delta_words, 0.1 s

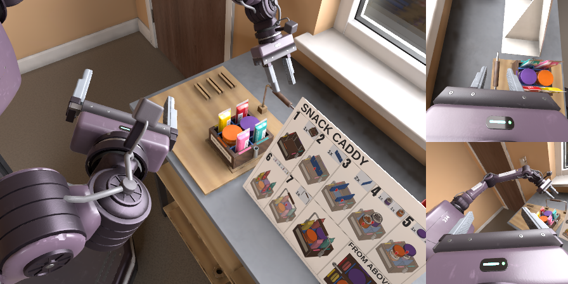R -120 387 393, -7 17 98, 90 43 -1, 110. L 192 718 767, 33 79 -51, -83 0 -55, 45. Base. Camera 894, 0 79 62, 100 0 0

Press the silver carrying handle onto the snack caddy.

R right 0 tipaway 0 L right 4 down 21 near 7 tipaway 0 B500500500
